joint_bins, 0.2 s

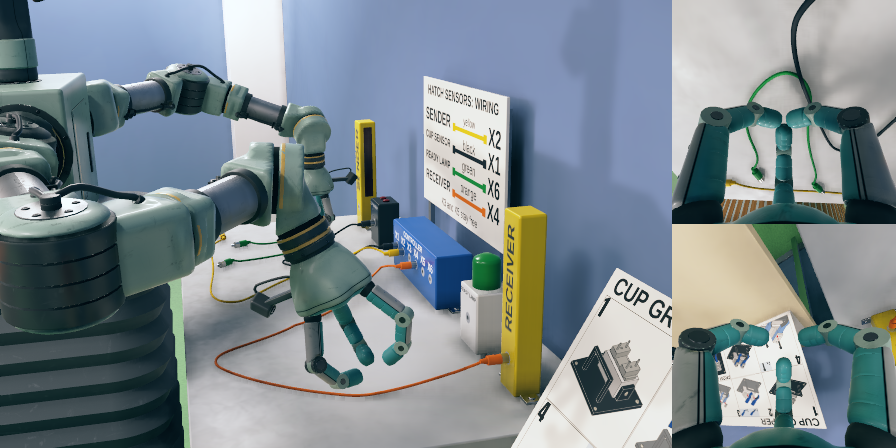R joints 77 78 -76 130 96 -105 56, 435 -412 139, 39 -19 -90, 82 51 25, 34, tips 0 -25 133, 21 12 133, -21 12 132. L joints 96 58 -118 74 -105 82 -69, 522 494 38, 1 3 -100, 52 -85 -2, 6, tips 0 11 132, 10 -6 132, -9 -5 132. Torso joints 396. Base. Camera 253 -1175 530, 18 95 -27, 98 -20 -3

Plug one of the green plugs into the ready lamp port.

127 128 128 128 127 129 128 61 128 128 128 128 128 128 128 128 128 130 133 126 138 127 126 122 19 128 130 128 130 126 128 125 127 128 129 128 128 128
